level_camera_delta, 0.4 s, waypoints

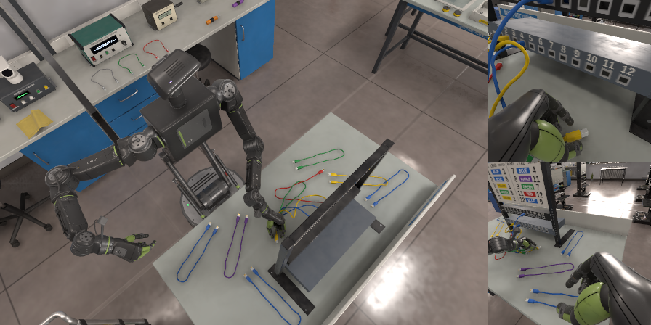R -424 1034 262, 38 77 51, 80 0 -60, 14, tips 15 27 124, 15 68 126, 6 43 74, -10 41 66, -22 39 60. L 78 1293 337, 2 76 -65, -100 0 -3, 14, tips 15 -27 125, 15 -67 126, 6 -44 74, -10 -40 66, -22 -39 59. Base. Camera 1322, -5 87 49, 100 6 0

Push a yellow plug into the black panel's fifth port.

R499500500500501500500t500499500i500500500m500500499r500500499l500500500 L503514498500499500499t500500500i500500500m500500499r500500500l500500500 B500500500
